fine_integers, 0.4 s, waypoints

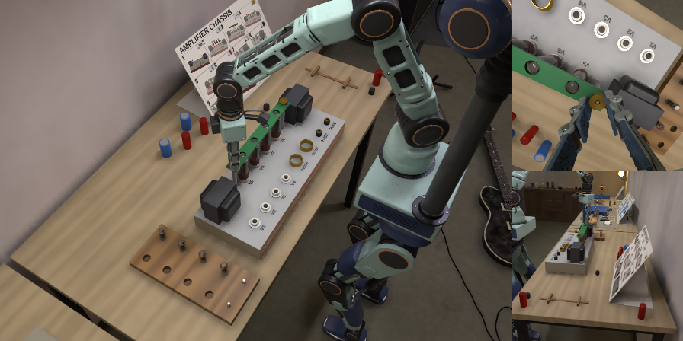R 433 235 1026, 0 0 -100, -69 73 0, 24. Base. Camera -54 912 2040, 32 -52 -79, -86 -52 0
43298,23540,102607,11576,-29201,-69,2418,0,0,0

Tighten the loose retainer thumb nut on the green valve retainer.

43263,23414,102807,11450,-29250,-67,4438,3,-19,-1
